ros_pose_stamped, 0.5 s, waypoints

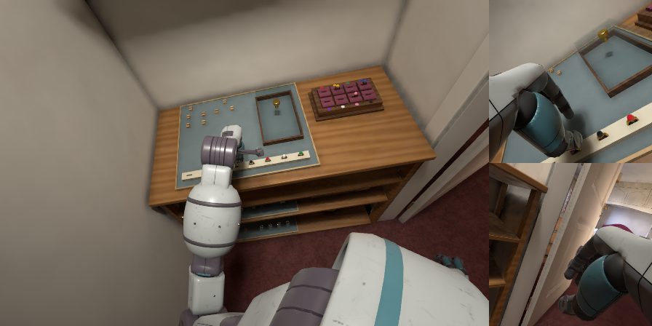R 428 -70 624, 56 13 -82, 83 -17 53, 30, tips 21 33 154, 30 83 155, 6 83 154. L 416 631 892, 9 6 -99, -80 -59 -11, 11, tips 22 -36 153, 23 -80 155, 8 -54 92. Base. Camera 61 249 1604, 38 40 -83, 51 -84 -18
right_pose: {position: {x: 0.4281, y: -0.0697, z: 0.6236}, orientation: {x: 0.718, y: 0.628, z: 0.263, w: 0.141}}
right_gripper: {position: 0.0297}
right_thumb: {thumb_x: 0.0210, thumb_y: 0.0331, thumb_z: 0.1537}
right_index: {index_x: 0.0297, index_y: 0.0835, index_z: 0.1550}
right_middle: {middle_x: 0.0059, middle_y: 0.0829, middle_z: 0.1543}
left_pose: {position: {x: 0.4156, y: 0.6314, z: 0.8917}, orientation: {x: -0.891, y: 0.451, z: -0.026, w: 0.048}}
left_gripper: {position: 0.0110}
left_thumb: {thumb_x: 0.0216, thumb_y: -0.0359, thumb_z: 0.1533}
left_index: {index_x: 0.0235, index_y: -0.0804, index_z: 0.1548}
left_middle: {middle_x: 0.0081, middle_y: -0.0542, middle_z: 0.0924}
base: {forward: 0.0000, left: 0.0000, turn_left: 0.000}

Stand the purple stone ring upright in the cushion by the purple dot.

right_pose: {position: {x: 0.4285, y: -0.0698, z: 0.6238}, orientation: {x: 0.719, y: 0.628, z: 0.263, w: 0.142}}
right_thumb: {thumb_x: 0.0209, thumb_y: 0.0331, thumb_z: 0.1538}
right_index: {index_x: 0.0297, index_y: 0.0831, index_z: 0.1546}
right_middle: {middle_x: 0.0059, middle_y: 0.0821, middle_z: 0.1535}
left_pose: {position: {x: 0.3829, y: 0.6452, z: 0.8761}, orientation: {x: -0.891, y: 0.450, z: -0.023, w: 0.048}}
left_gripper: {position: 0.0109}
left_thumb: {thumb_x: 0.0217, thumb_y: -0.0362, thumb_z: 0.1533}
left_index: {index_x: 0.0234, index_y: -0.0803, index_z: 0.1548}
left_middle: {middle_x: 0.0085, middle_y: -0.0539, middle_z: 0.0922}
base: {forward: 0.0001, left: 0.0000, turn_left: 0.000}
